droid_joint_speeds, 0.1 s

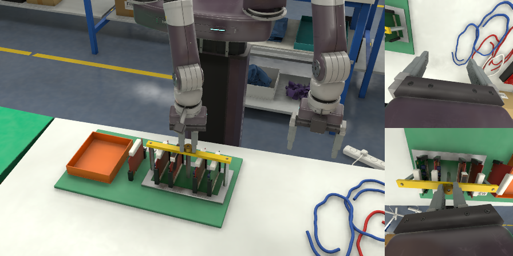R joints -35 57 22 74 0 28 -160, 431 70 897, 0 0 -100, 25 -97 0, 22. L joints 28 42 20 87 0 32 -28, 446 392 990, 0 0 -100, 0 100 0, 94. Torso joints 839. Base. Camera 1293 347 1678, -75 -23 -62, -30 96 0

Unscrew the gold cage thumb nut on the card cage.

[0.00, 0.01, -0.01, -0.01, 0.00, 0.01, 0.00, 0.66, 0.00, 0.01, 0.00, -0.01, 0.00, 0.01, 0.00, 0.00, 0.000, 0.000, 0.000, 0.00]
